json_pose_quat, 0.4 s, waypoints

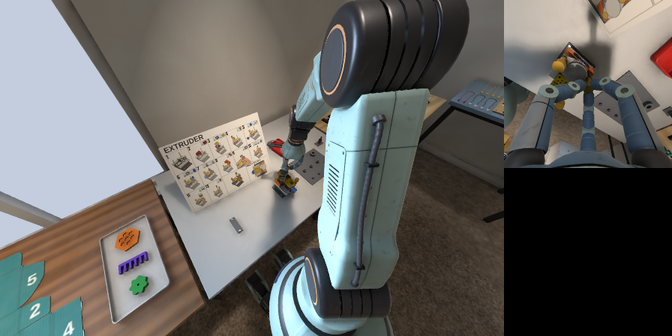R 318 -236 896, 1 0 -100, 23 -97 0, 10, tips 0 -13 146, 13 5 146, -10 7 146. Base. Head -36 51. Camera 36 165 1463, 51 -37 -78, -59 -81 0
{"arm": {"position": [0.318, -0.236, 0.896], "rotation": [0.001, -0.993, -0.115, -0.004], "gripper": 0.010, "thumb": [0.000, -0.013, 0.146], "index": [0.013, 0.005, 0.146], "middle": [-0.010, 0.007, 0.146]}, "base": [0.000, 0.000, 0.000], "head": [-0.630, 0.891]}

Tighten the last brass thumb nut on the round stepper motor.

{"arm": {"position": [0.319, -0.236, 0.897], "rotation": [0.003, -0.997, 0.072, -0.008], "gripper": 0.011, "thumb": [0.000, 0.006, 0.135], "index": [-0.015, -0.008, 0.127], "middle": [0.015, -0.008, 0.128]}, "head": [-0.628, 0.891]}
